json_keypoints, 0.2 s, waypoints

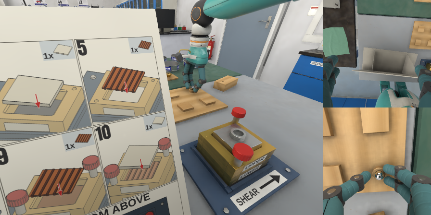R 587 -358 33, 0 0 -100, 100 -2 0, 21, tips 0 -19 146, 12 18 147, -12 19 146. L 504 206 425, 0 0 -100, 0 -100 0, 126, tips 0 75 145, 12 -74 147, -12 -74 147. Base. Head -25 33. Camera 189 -38 256, 76 -35 -54, -42 -91 0
{"right": {"points": [587.0, -357.9, 152.9, 567.1, -357.2, 32.9, 607.8, -358.0, 33.0], "thumb": [0.0, -19.4, 145.5], "index": [11.5, 18.1, 146.5], "middle": [-11.5, 18.7, 146.4]}, "left": {"points": [503.7, 205.8, 545.2, 504.2, 132.7, 425.2, 504.0, 278.8, 425.1], "thumb": [0.0, 75.1, 145.4], "index": [11.5, -74.0, 146.6], "middle": [-11.5, -74.0, 146.6]}, "base": [0.0, 0.0, 0.000], "head": [-0.435, 0.575]}

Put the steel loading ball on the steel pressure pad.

{"right": {"points": [587.3, -356.8, 152.1, 570.9, -357.4, 32.1, 603.9, -357.8, 32.1], "thumb": [0.0, -14.4, 145.5], "index": [11.5, 13.1, 146.5], "middle": [-11.5, 14.7, 146.4]}, "left": {"points": [503.6, 205.8, 545.1, 504.1, 132.6, 425.2, 503.9, 278.7, 425.1]}, "base": [-0.1, 0.2, 0.000]}
